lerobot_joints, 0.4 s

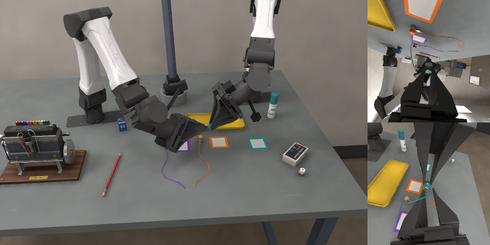R joints 30 9 131 -3 45 120, 327 26 108, 5 85 -52, 93 14 33, 19. L joints 24 -2 122 29 40 -50, 323 62 105, -1 -83 -55, 100 1 -2, 14. Camera 1022 -174 656, -79 16 -59, 21 98 -1
{"right_j1.pos": 30.2, "right_j2.pos": 9.3, "right_j3.pos": 130.8, "right_j4.pos": -2.8, "right_j5.pos": 44.7, "right_j6.pos": 119.6, "right_grip.pos": 25, "left_j1.pos": 24.4, "left_j2.pos": -2.2, "left_j3.pos": 122.1, "left_j4.pos": 28.6, "left_j5.pos": 40.5, "left_j6.pos": -49.8, "left_grip.pos": 19}

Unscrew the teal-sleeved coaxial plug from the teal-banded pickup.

{"right_j1.pos": 30.4, "right_j2.pos": 10.4, "right_j3.pos": 129.2, "right_j4.pos": 0.8, "right_j5.pos": 43.0, "right_j6.pos": 119.7, "right_grip.pos": 5, "left_j1.pos": 24.4, "left_j2.pos": -2.2, "left_j3.pos": 122.1, "left_j4.pos": 28.7, "left_j5.pos": 40.5, "left_j6.pos": -49.8, "left_grip.pos": 6}
